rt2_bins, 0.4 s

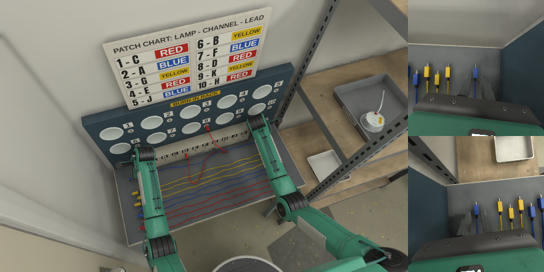R 729 -300 825, 4 -41 -91, -100 -9 0, 23. L 737 366 826, 6 40 -92, 99 -14 0, 23. Base. Camera 211 208 2031, 45 -16 -88, -32 -95 1

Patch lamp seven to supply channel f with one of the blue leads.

0 128 127 126 128 128 128 201 129 130 126 128 128 128 202 128 128 128
